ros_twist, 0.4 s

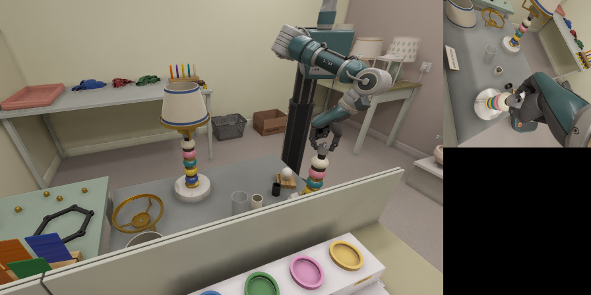R 638 -111 298, 6 15 -99, -39 -91 -16, 17, tips 14 24 124, 15 67 125, 7 45 62, -10 42 56, -22 42 51. Base. Camera 1259 -374 659, -85 -9 -52, -9 100 -1

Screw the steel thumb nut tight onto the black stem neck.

twist: {linear: {x: -0.001, y: 0.000, z: -0.002}, angular: {x: 0.00, y: 0.00, z: -1.06}}
gripper: {position: 0.018}
thumb: {thumb_x: -0.009, thumb_y: -0.043, thumb_z: 0.010}
index: {index_x: -0.007, index_y: 0.046, index_z: 0.012}
middle: {middle_x: 0.000, middle_y: 0.000, middle_z: 0.000}
ring: {ring_x: 0.000, ring_y: -0.001, ring_z: 0.000}
little: {little_x: 0.000, little_y: 0.000, little_z: 0.000}
cmd_vel: {linear: {x: 0.000, y: 0.000}, angular: {z: 0.000}}
